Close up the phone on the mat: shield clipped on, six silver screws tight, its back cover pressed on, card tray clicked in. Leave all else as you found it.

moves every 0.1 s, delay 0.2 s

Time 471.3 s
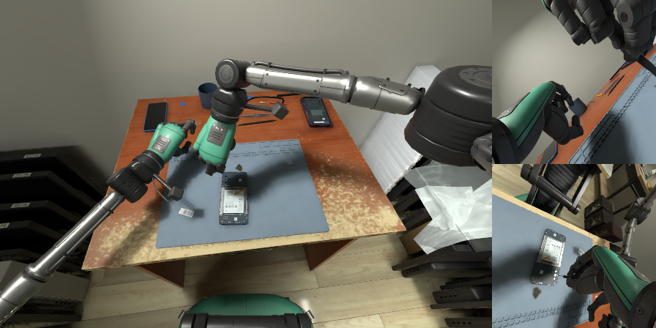C552 R487599326493596526458521412000t516537625i521549623m504552623r491533567l481534562e568536297 L463605355525564573463576447011t517471606i518435608m507456574r490460566l479461560e402585233 E500544

R499500500500517499500
R499500499500517500500e508495499
R499500499500517500500
R499500500500517500500
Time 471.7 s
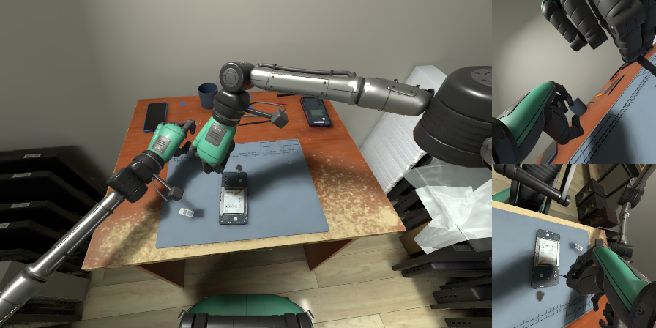C552 R486599326498596527441521422000t516537625i521549623m504552623r491533567l481534562e571535297 L463605354525564573463576447011t517471606i518435608m507456574r490460566l479461560e402585233 E500544

R499500500500516500500
R499500500500516500500
R499500500500517500500
R499500500500517500500
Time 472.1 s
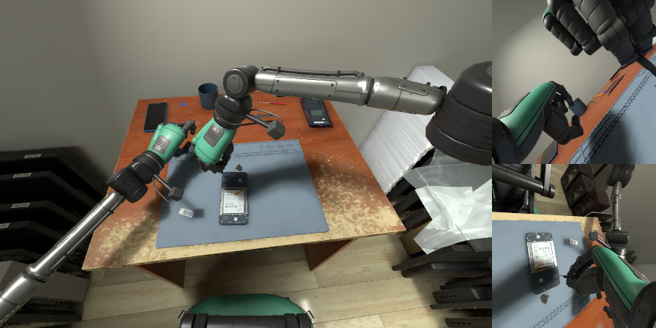C552 R486599326505596527425521437000t516537625i521549623m504552623r491533567l481534562e574534296 L463605355525564573463576447011t517471606i518435608m507456574r490460566l479461560e402586233 E500544

R499500500500516500500e505494499
R499500500500516500500
R499500500500517500500
R499500500500516501500
